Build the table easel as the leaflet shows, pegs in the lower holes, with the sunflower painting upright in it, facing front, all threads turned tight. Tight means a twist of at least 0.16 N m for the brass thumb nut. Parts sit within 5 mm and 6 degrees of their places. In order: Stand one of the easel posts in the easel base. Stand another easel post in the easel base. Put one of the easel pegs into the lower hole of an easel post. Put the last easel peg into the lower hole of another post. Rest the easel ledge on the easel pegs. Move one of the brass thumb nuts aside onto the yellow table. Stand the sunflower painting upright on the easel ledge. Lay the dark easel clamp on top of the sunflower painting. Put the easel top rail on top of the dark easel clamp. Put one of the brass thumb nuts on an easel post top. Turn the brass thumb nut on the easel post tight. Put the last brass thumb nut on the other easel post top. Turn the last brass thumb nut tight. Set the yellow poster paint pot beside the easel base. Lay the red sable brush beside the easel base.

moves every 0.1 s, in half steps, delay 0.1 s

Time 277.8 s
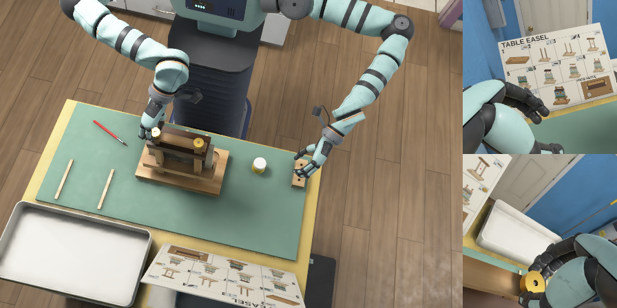C566 R470751370500600500425500434021t513522604i520556605m505555605e429700433 L572776360439579494507513599034t512484604i520438605m506437605e638725446

R496496503498552500500t500502500i500499500m500499500
R496496503500506500500t500499500i500501500m500501500
R497496505500450500500i500502500m500502500
R497498505500408500500t500499500i500503500m500502500
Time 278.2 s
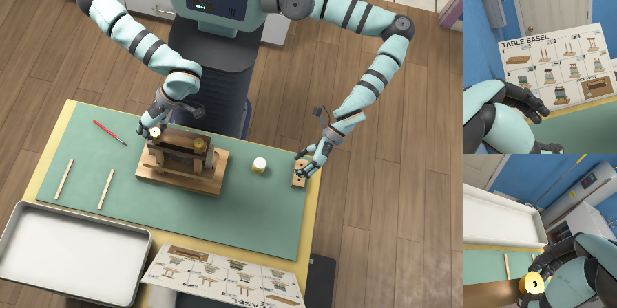C566 R471751370500600500427500431024t513520605i520558605m505557605e431698433 L572776360439579494507513599034t512484604i520438605m506437605e638725446

R497498505500392500500t500498500i500503500m500503500
R498498502500390498500t500495500i500505500m500505500
R500496502500388498500
R500496502498388498500t500497500
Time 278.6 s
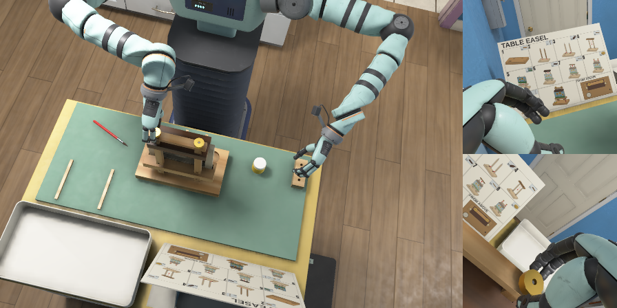C566 R470751371500600501491501400032t513517605i520562605m505561605e412712438 L572776361439579494507513599034t512484604i520438605m506437605e638725447

R498496502498390498500
R496496503500390498500m501501500
R496496503500388498500
R498498502498390498500
